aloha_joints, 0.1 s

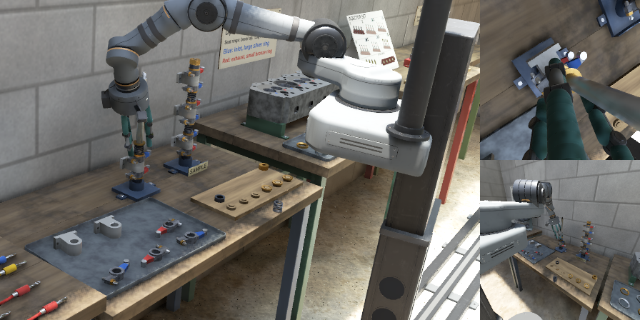R joints 23 -44 74 58 -44 67 15, 664 4 156, 3 -37 -93, 6 -93 37, 54. Torso joints 839. Base. Camera -172 1478 812, 31 -87 -37, -92 -38 12
[0.402, -0.775, 1.298, 1.006, -0.762, 1.172, 0.261, 0.42, 0.839, 0.000, 0.000, 0.000]

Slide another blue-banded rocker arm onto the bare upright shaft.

[0.423, -0.834, 1.253, 1.004, -0.764, 1.238, 0.247, 0.42, 0.839, 0.000, 0.000, 0.000]
